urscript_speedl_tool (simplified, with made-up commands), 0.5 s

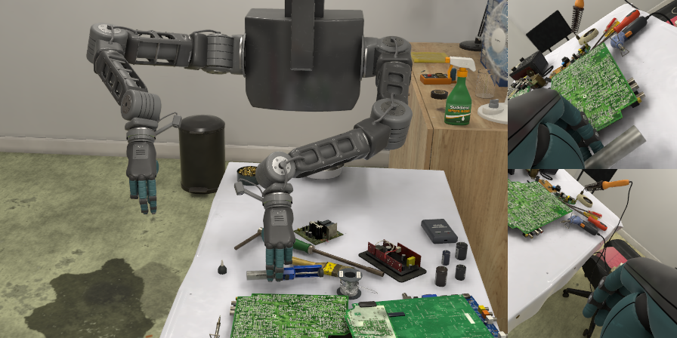R -237 677 1404, 1 100 0, 6 0 -100, 34, tips 15 22 125, 24 71 125, 6 71 125, -10 40 66. L 39 783 1280, 1 100 -8, -7 8 99, 14, tips 15 -32 124, 24 -62 125, 6 -61 126, -10 -43 56. Camera 820, 0 39 92, 100 0 0

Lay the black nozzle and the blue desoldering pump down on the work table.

right: speedl(in_tool([0.000, 0.000, 0.000, 0.00, 0.00, 0.00]), a=5)
right: rq_move(164)
right: set_thumb([0.000, 0.000, 0.000])
right: set_index([0.000, 0.000, 0.000])
right: set_middle([0.000, 0.000, 0.000])
right: set_ring([0.000, 0.000, 0.000])
left: speedl(in_tool([-0.001, 0.002, 0.037, 0.01, 0.00, 0.04]), a=5)
left: rq_move(254)
left: set_thumb([0.000, 0.000, 0.000])
left: set_index([0.000, 0.000, 0.000])
left: set_middle([0.000, 0.000, 0.000])
left: set_ring([0.000, 0.000, 0.000])
